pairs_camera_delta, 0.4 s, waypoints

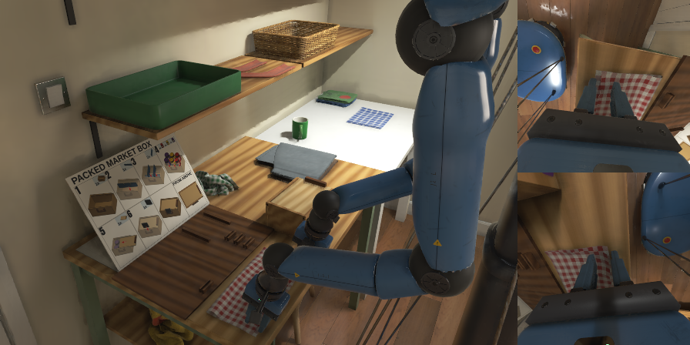R 126 257 1173, -22 78 58, 83 47 -31, 28. L -5 359 989, -22 78 58, -83 -47 31, 28. Base. Camera 815, 0 -88 -48

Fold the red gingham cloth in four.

R: position x=+7 y=-1 z=-5 rotation rx=+0.0 ry=+0.0 rz=+0.0 grip=+1 | L: position x=+7 y=-1 z=-5 grip=+1 | base forward=+0 left=+0 turn_left=+0.0
